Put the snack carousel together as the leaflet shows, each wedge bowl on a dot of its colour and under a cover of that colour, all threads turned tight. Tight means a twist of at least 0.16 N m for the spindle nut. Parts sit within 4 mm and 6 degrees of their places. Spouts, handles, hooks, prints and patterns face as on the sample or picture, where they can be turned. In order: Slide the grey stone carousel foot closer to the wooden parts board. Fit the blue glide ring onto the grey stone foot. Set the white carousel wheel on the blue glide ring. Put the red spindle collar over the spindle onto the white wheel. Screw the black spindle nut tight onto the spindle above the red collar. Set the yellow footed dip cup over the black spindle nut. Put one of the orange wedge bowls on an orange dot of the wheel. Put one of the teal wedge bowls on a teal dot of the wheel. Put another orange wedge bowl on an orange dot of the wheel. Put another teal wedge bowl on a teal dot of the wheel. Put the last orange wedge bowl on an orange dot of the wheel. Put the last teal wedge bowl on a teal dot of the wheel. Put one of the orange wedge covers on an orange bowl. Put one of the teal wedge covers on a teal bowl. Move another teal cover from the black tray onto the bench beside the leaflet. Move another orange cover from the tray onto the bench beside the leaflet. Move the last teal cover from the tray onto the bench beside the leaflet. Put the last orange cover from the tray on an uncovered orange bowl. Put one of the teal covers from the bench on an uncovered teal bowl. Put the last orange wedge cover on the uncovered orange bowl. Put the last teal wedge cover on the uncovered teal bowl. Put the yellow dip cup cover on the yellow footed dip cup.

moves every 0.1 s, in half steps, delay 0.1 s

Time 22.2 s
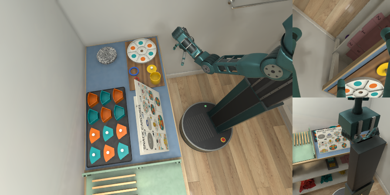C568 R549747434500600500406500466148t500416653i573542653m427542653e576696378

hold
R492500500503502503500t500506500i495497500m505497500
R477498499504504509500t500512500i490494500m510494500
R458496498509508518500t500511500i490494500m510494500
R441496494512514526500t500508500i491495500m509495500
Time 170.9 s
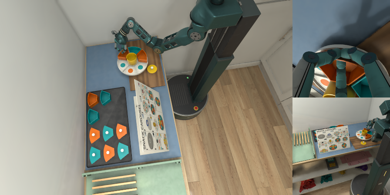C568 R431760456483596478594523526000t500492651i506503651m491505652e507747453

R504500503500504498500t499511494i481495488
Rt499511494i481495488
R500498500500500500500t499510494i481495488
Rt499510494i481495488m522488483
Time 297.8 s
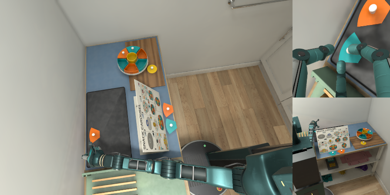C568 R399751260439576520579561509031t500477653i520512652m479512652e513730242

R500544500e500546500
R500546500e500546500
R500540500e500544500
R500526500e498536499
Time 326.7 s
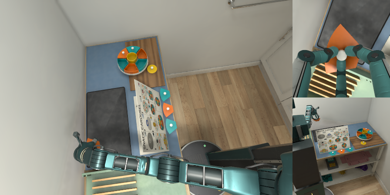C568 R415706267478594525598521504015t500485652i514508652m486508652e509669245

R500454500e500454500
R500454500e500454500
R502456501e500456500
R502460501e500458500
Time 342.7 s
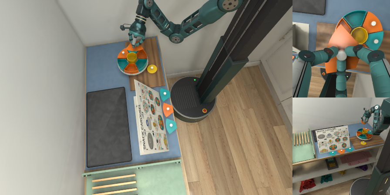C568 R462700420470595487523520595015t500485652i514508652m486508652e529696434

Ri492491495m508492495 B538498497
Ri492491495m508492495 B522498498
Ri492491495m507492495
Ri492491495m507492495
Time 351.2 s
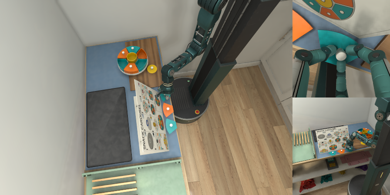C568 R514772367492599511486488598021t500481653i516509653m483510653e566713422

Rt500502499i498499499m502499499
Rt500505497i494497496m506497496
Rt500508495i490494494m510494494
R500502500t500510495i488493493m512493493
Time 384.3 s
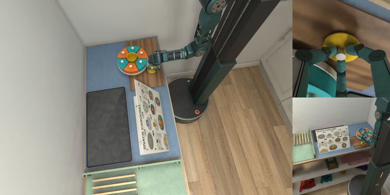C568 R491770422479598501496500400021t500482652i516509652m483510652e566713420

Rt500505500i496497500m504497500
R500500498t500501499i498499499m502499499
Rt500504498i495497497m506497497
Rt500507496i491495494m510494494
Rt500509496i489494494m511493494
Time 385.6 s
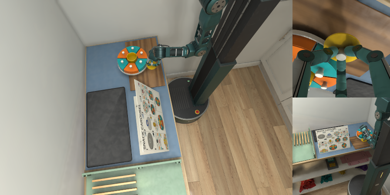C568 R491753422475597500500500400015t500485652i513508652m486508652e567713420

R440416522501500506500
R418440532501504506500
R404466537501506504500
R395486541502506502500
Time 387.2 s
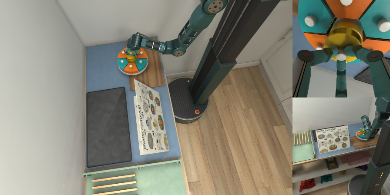C568 R453742436467594503495502400015t500485652i513508652m486508652e534709418

R504512501501500504500
R508508500
R511504498500500500500
R504504499500500492500
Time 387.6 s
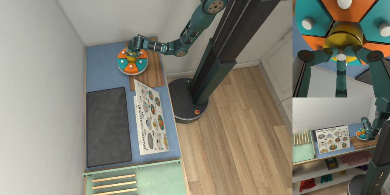C568 R454745436464593504495503400015t500485652i513508652m486508652e537710418

R496506499497500483500
R491508502496500481500
R491508502497500483500
R494504501500500490500
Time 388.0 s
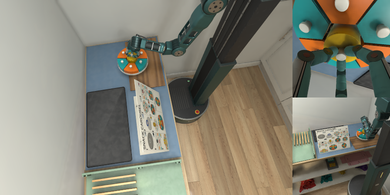C568 R454746436473596503495501400015t500485652i513508652m486508652e532708418

hold
hold
hold
hold
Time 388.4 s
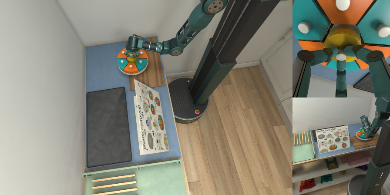C568 R453747436477597503495502400015t500485652i513508652m486508652e529707418

Rt500504498i495497497m505496497
R500502500t500501500i499500500m501500500
R500502500t500499500i501500500m499500500
Rt500498500i501501500m499501500
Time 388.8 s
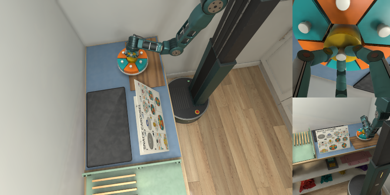C568 R453747436477597503495502400017t500484652i514508652m485509653e530707418

R500500500t500498500i502501500m498501500
R500494500t500497500i503502500m498501500
R502486500t500496500i505503500m496502500
R505474497500498500500t500496500
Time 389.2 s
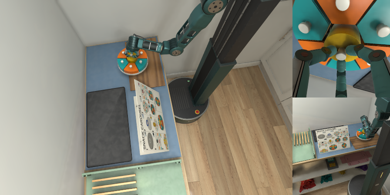C568 R453746436477597503495502400022t500481652i517510652m483510653e530707418

R502454480500494500500
R498436461500490500500
R495428446500486500500t500499500
R494430441498482500500t500497500i503501500m497502500
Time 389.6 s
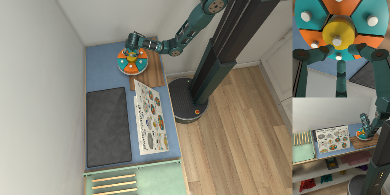C568 R454736431477597502500502400029t500477652i520511652m480511653e528706417

R493440447498484500500t500491500i507504500m493504500
R493452458500486500500t500487500i512507500m488507500
R494468470t500488500i511506500m489506500
R498480481500494498500
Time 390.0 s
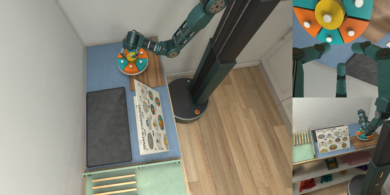C568 R452724420477597499511502401050t500466652i528516652m472516653e523704413

R500490492
hold
R500500500
hold
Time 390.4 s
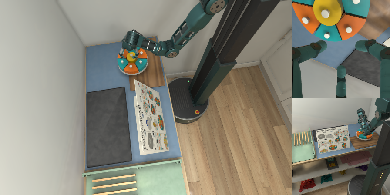C568 R452722418478597499513502401060t500462652i533519652m467519653e521703412

hold
hold
hold
hold
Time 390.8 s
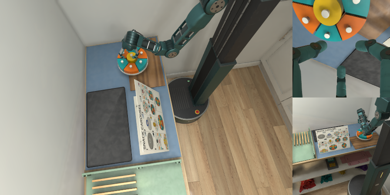C568 R452722418478597499513502401060t500462652i533519652m467519653e521703412

hold
hold
hold
hold
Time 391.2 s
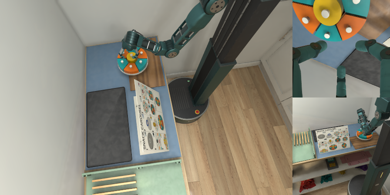C568 R452722418478597499513502401060t500462652i533519652m467519653e521703412

done
